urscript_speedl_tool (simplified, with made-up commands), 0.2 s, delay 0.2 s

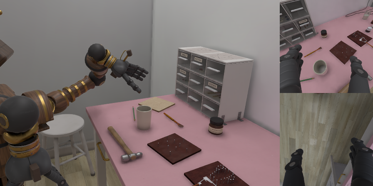R -245 444 432, 0 100 0, 75 0 66, 126, tips 0 -75 145, 23 74 147, 0 74 147, -23 74 147. L 7 324 1008, 83 56 -3, -15 16 -98, 126, tips 0 76 145, 23 -74 147, 0 -74 147, -23 -74 147. Camera 584, 0 35 94, 100 -1 0

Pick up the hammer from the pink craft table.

right: speedl(in_tool([0.000, 0.000, 0.000, 0.00, 0.00, 0.00]), a=5)
right: rq_move(0)
right: set_thumb([0.000, 0.000, 0.000])
right: set_index([0.000, 0.000, 0.000])
right: set_middle([0.000, 0.000, 0.000])
right: set_ring([0.000, 0.000, 0.000])
left: speedl(in_tool([0.000, 0.000, 0.000, 0.00, 0.00, 0.00]), a=5)
left: rq_move(0)
left: set_thumb([0.000, 0.000, 0.000])
left: set_index([0.000, 0.000, 0.000])
left: set_middle([0.000, 0.000, 0.000])
left: set_ring([0.000, 0.000, 0.000])
